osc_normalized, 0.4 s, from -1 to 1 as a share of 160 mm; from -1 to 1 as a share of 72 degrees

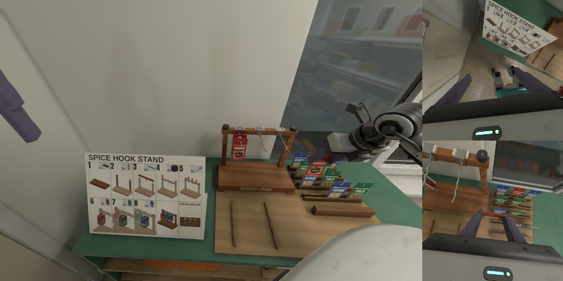R 290 -583 1013, 41 -28 -87, -55 -84 1, 58. L 414 151 1279, 0 0 -100, 0 -100 0, 128. Base. Head -30 36. Camera 146 -44 1385, 70 -41 -59, -50 -87 0

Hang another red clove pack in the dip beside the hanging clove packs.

[0.267, 0.534, -0.003, 0.000, 0.000, 0.000, 0.16, 0.000, 0.000, 0.000, 0.000, 0.000, 0.000, -1.00, 0.000, 0.000, 0.000, 0.000, 0.000]
